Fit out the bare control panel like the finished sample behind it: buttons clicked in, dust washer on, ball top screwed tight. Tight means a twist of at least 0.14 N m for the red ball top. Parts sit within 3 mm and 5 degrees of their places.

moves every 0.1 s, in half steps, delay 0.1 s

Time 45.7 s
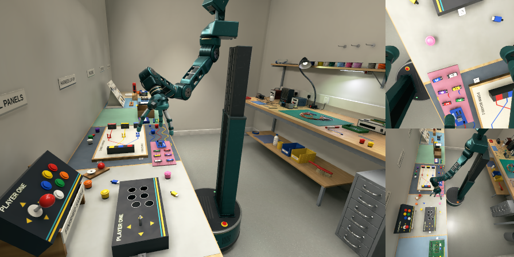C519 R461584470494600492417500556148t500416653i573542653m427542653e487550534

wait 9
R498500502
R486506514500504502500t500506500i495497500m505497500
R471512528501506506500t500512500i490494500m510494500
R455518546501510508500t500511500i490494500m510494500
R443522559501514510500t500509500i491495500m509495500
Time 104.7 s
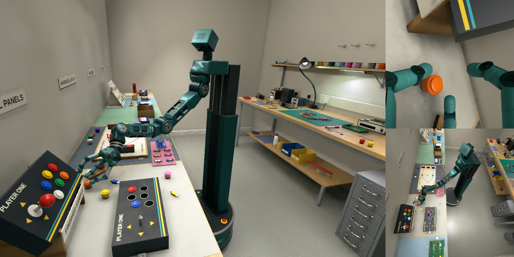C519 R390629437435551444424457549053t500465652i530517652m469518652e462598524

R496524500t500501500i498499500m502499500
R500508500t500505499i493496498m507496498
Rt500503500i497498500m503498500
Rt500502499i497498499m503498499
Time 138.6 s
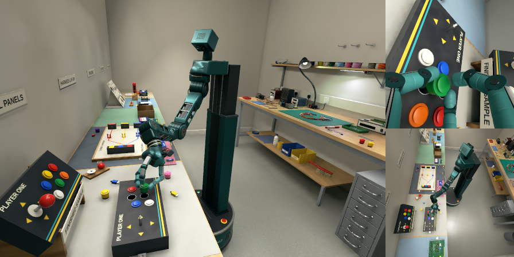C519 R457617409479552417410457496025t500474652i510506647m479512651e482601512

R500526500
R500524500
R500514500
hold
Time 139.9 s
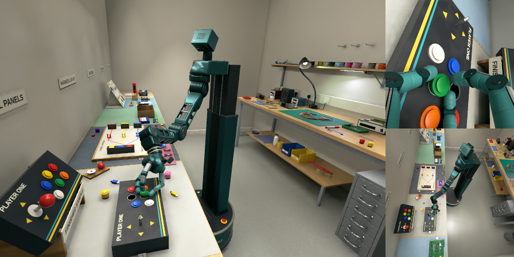C519 R457624409479552417410457496030t500471652i511507647m476514651e482603514

Rt500499500i509505502m498501500
Ri511506503
R500498500t500502500i505503504m501500501
R500486500t500504500m502499501
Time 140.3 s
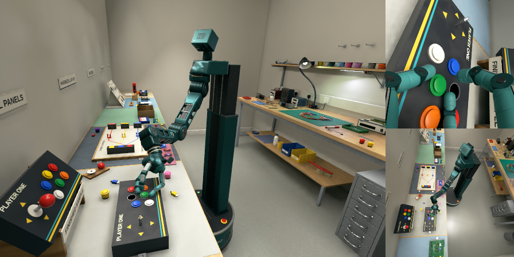C519 R457624409479552417410457496039t500468652i519511649m474515652e482603514

R500474500502498500500i499500502m503498501
R500478500506494499500t500504500i497498500m504498500
R498490500510492499500t500504500i496498500m505497500
R498496500512492497500t500504500i496498500m505497500
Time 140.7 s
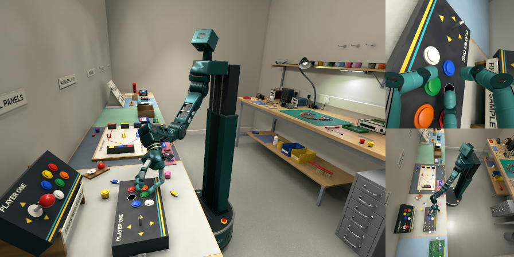C519 R457620409480553418410457494036t500473652i521512652m476514653e481600512

R498498500512492497500t500504500i496498500m504497500
R498502500510492499500t500504500i496498500m505497500
R500506500510492499500t500504500i496498500m505497500
R500508502510492497500t500504500i496498500m505497500
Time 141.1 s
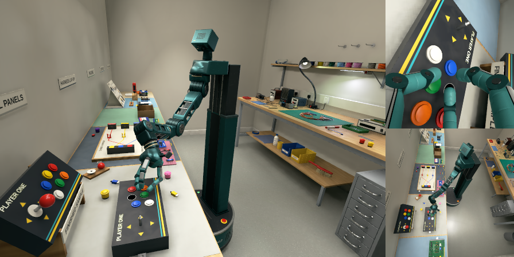C519 R457620409486560421410460485024t500478652i516509652m482510653e479594509

R500510502510492497500t500504500i496498500m505497499
R500512502t500504500i496498500m505497499
R500514504504498500500t500504500i496498500m504497500
R500522502t500504500i496498500m504498500
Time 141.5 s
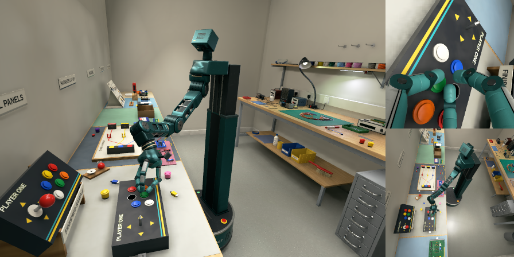C519 R457623409491565424410462478013t500483652i512507652m488507652e477589507

R500526500t500504500i496498500m504498500
R500534502t500499500i496497500m503498501
R498546502i495497500m502499501
R498546500m502499501
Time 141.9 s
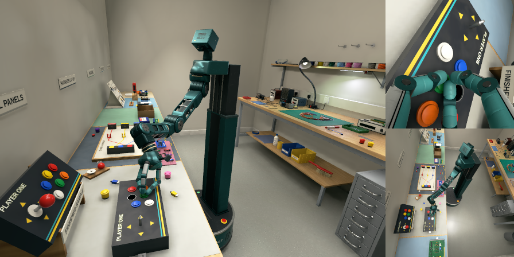C519 R458625410492564424410462478003t500486652i508505653m494504651e477590507

Rt500502500i495497497m501500499
Rt500506498i490494492m505497496
Rt500509497i485491489m510494493
R494538501t500508497
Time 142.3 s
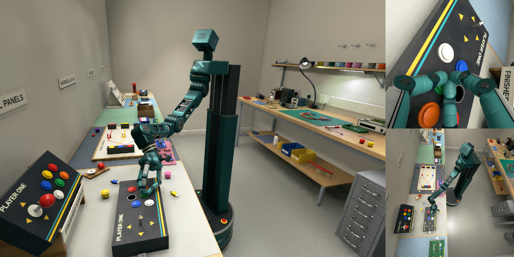C519 R458625410492563423410461478000t500488651i507504653m496502650e477590507

R492514501t500500499i494497494m501499498
R492488503t500487501i510506499m486508502
R489476507t500478502i521512500m475514503
R484468516500502500500t500479502i521512501m477514503
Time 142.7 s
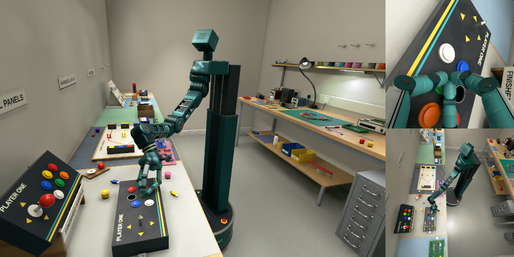C519 R458625410492566425410463477004t500486650i508505651m494504649e477590507

R474470535500512500500t500488501
R460474555500522500500
R447478565500530500500
R444478569500532500500
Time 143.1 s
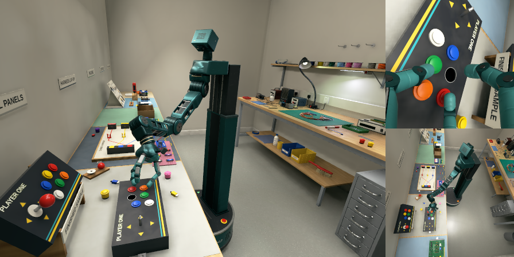C519 R451619417485566426408463485050t500466652i528516652m471517652e475595511

R442476571502534500500
R442476571502534500500
R440476574502534500500
R440478574502534498500
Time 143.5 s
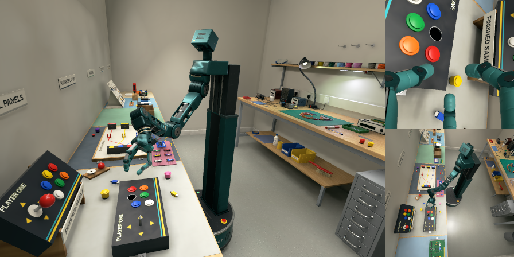C519 R438613433468567433407463508051t500466652i529517652m471517653e474603519

R438478572500534498500
R440480572502534500500
R440478570502534500500
R442480569502534500500
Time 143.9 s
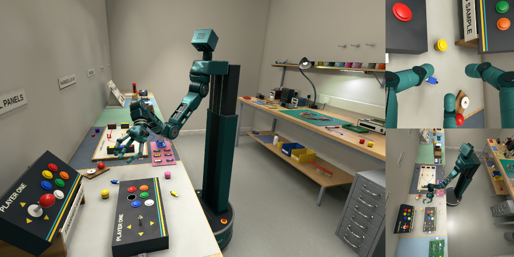C519 R425609449452567444412464531051t500466652i529517652m471517653e470606525

R445486565502530500500
R451492558500528500500
R463500545500522500500
R475506529502514500500
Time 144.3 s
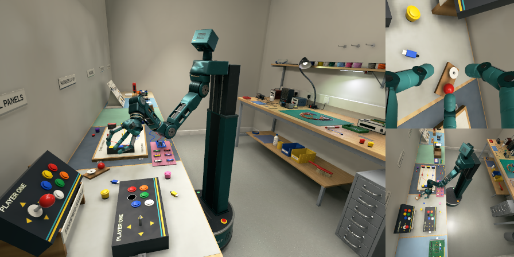C519 R412605464441568456421464550051t500466652i529517652m471517653e466607530

R488504514502508500500
R497502504
hold
hold
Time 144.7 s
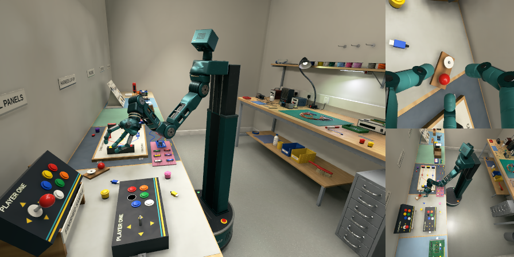C519 R409606468438569461425464556051t500466652i529517652m471517653e465607531

B500500501
B499500505
B498500512
B497500522
R502498498 B495500531
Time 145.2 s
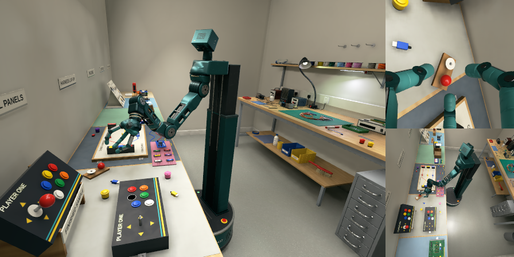C519 R411606467439569460424464554051t500466652i529517652m471517653e467607530

B494500539
R504500500 B493500546
B492500553
R502500500 B490499560
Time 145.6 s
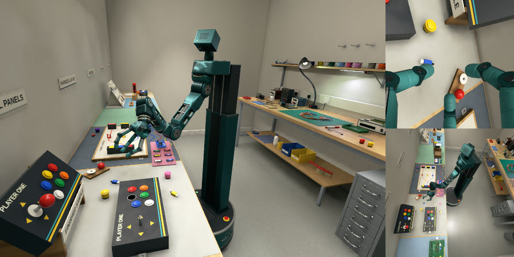C519 R427606455444569454419464545051t500466652i529517652m471517653e475607525

B489499566
B489499570
R502500500 B489499573
B488499577
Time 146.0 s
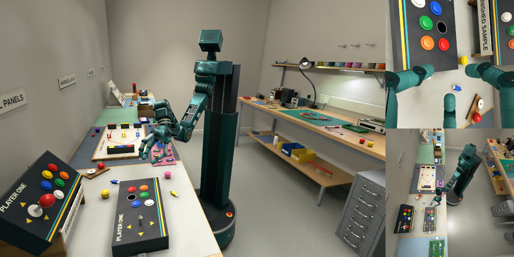C519 R459606439454569444411464528051t500466652i529517652m471517653e492607517

B487499580
R500498500498498500500 B487499581
B487499581
R500500502500500500500 B488499580
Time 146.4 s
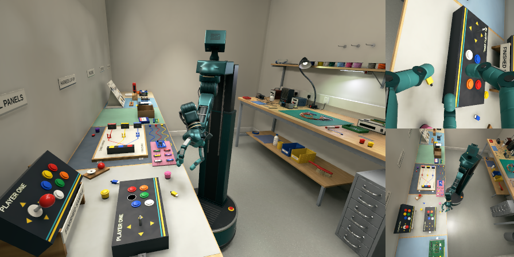C519 R500606429469568434407464506051t500466652i529517652m471517653e513608513

B488499578
R498500500 B488499576
B488499572
B490499567
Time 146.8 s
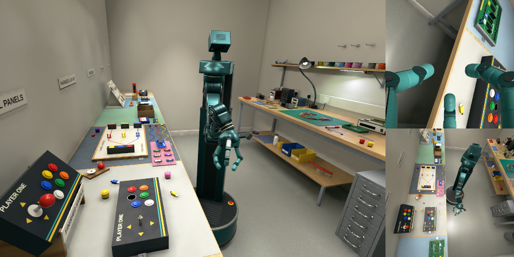C519 R542606429486568428408464484051t500466652i529517652m471517653e535608514

B491499562
B491499556
B492499549
R498500500 B493499541
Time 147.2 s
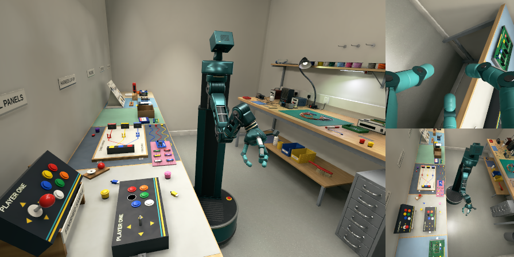C519 R575606437500568427413464466051t500466652i529517652m471517653e552608519

B495499534
R498500498 B496499525
B498500517
R496500498 B499500508
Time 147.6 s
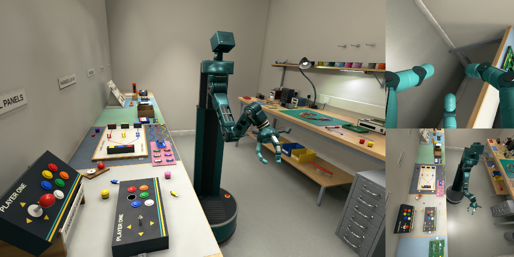C519 R593606444508568427417464457051t500466652i529517652m471517653e561608523

B503500503
B509500502
B518500505
B527500508
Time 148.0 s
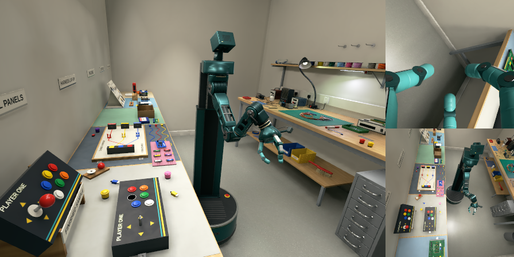C519 R594606444509568427418464456051t500466652i529517652m471517653e562608521

B535500511
R501504494 B543500513
B549500514
B555501515
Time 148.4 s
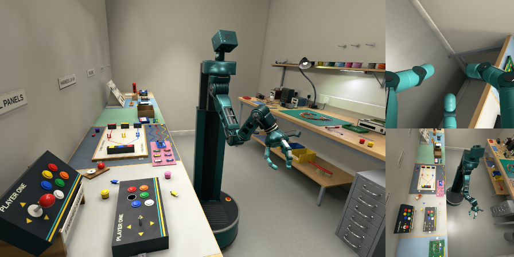C519 R599606430510568428419464454051t500466652i529517652m471517653e564608507

B560501517
B565501516
B567501516
B568501517
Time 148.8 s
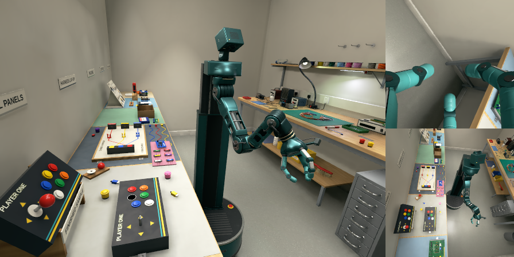C519 R608606407514568428421464451051t500466652i529517652m471517653e570607482

B570501518
B569501517
B568502517
B565501516
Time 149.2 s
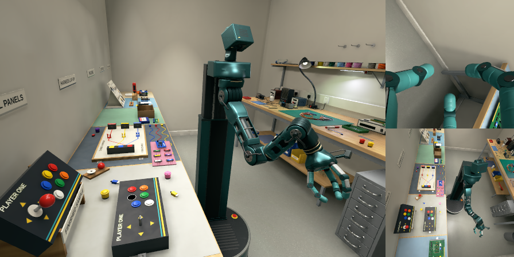C519 R620606380517568429424464447051t500466652i529517652m471517653e578607454

B562501513
B557501513
B551501513
B545501510
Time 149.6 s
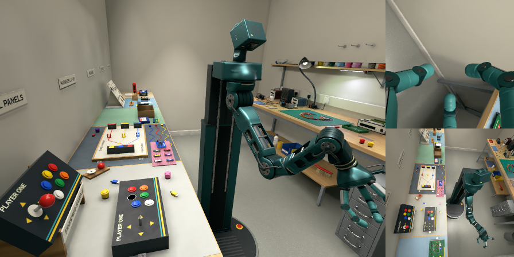C519 R632606356521569430426464443051t500466652i529517652m471517653e587607428

B538501508
B530501506
B521501503
B513500501
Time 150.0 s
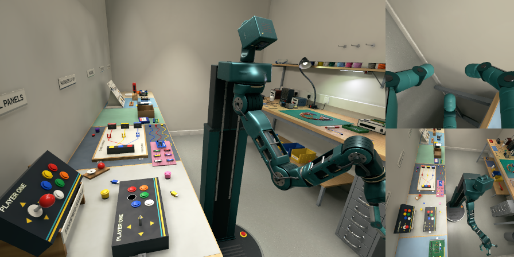C519 R640607341523569431428464441051t500466652i529517652m471517653e593607412

hold
B501500495
B500500488
B501500479
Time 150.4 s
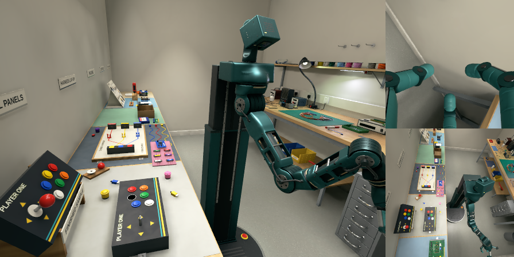C519 R641606338523568431428464441051t500466652i529517652m471517653e593607409

B502500471
R498502496500502500500 B503500464
R498500498 B503500458
B503500451
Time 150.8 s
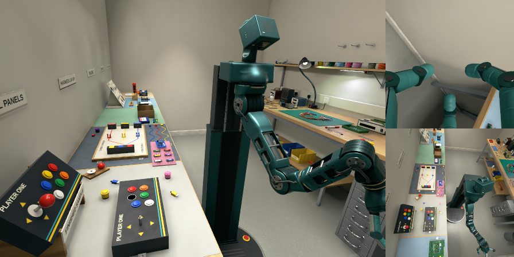C519 R628606331516568429423464448051t500466652i529517652m471517653e587608406

R498498500 B504500444
B504500439
B504500434
B505500430
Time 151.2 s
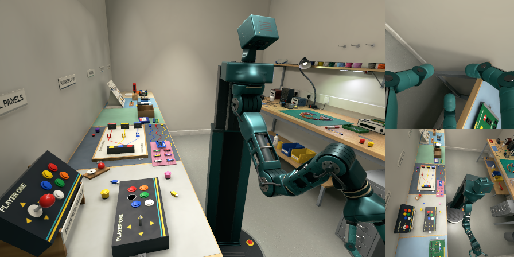C519 R602606321504568427415464461051t500466652i529517652m471517653e574608401

B506500425
R498500500 B505500422
B505500419
B506500418
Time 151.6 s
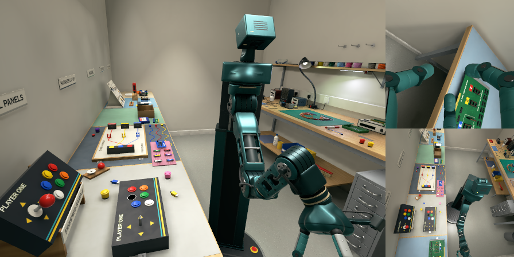C519 R564606313488568428409464481051t500466652i529517652m471517653e555607397

B506500417
B506500417
B506500418
B506500419
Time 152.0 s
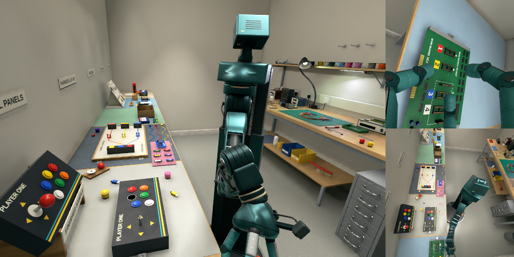C519 R521606315470568433407464504051t500466652i529517652m471517653e533608399

B505500420
B505500423
B505500428
B505500433
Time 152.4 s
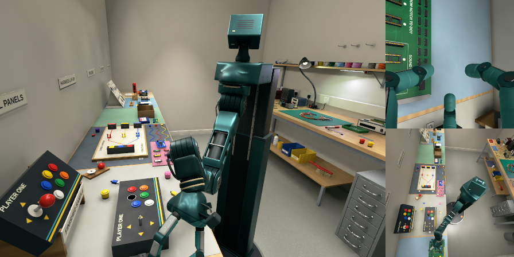C519 R482606326455568442411464526051t500466652i529517652m471517653e514608405

R502500500 B505500438
B504500443
B503500449
B503500456
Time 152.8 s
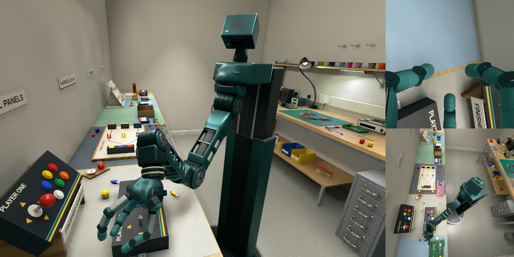C519 R453606342445568452417464543051t500466652i529517652m471517653e500608413

R502498500 B503500464
B503500471
R502500498 B502500479
B501500487
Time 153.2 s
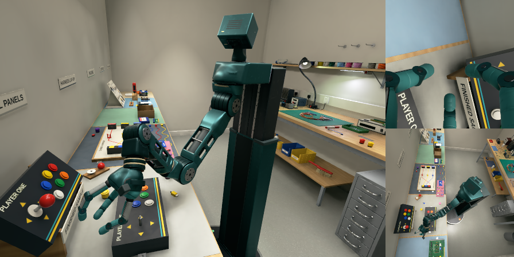C519 R438606354440568459423464552051t500466652i529517652m471517653e492608420

R502500498 B500500495
hold
hold
hold
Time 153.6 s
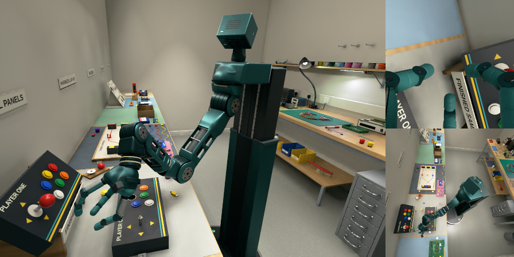C519 R435606357439568460424464554051t500466652i529517652m471517653e490608421

hold
hold
hold
hold
R500502500e504496503
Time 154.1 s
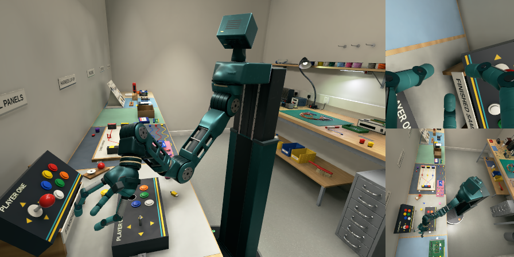C519 R435606356439568460424464554051t500466652i529517652m471517653e490608421

Re507492505
Re509490507
Re509490509
Re509486509
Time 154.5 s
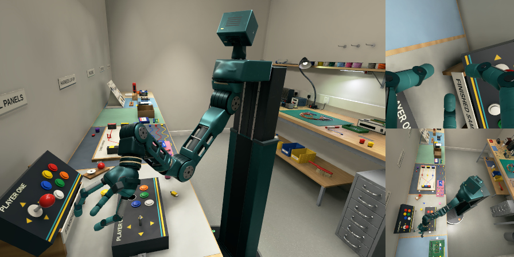C519 R435606356439568460424464554051t500466652i529517652m471517653e492606422

Re511484511
Re514482512
Re514480512
Re514478512
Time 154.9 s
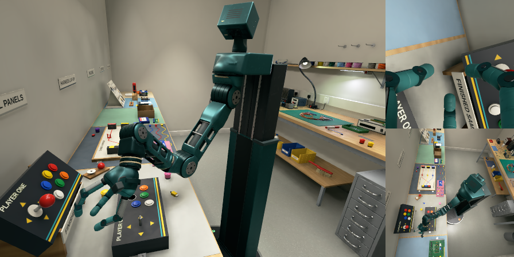C519 R435606356439568460424464554051t500466652i529517652m471517653e494603424

Re514476512
Re514476512
Re514476512
Re514474512
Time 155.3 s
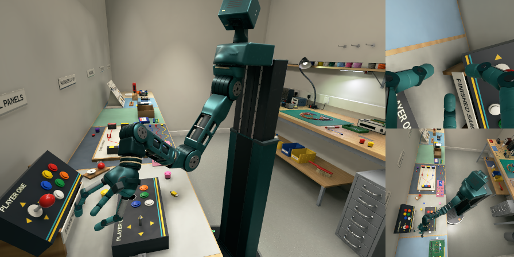C519 R435606356439568460424464554051t500466652i529517652m471517653e497597427

Re514472512
Re511470511
Re511470511
Re511470511
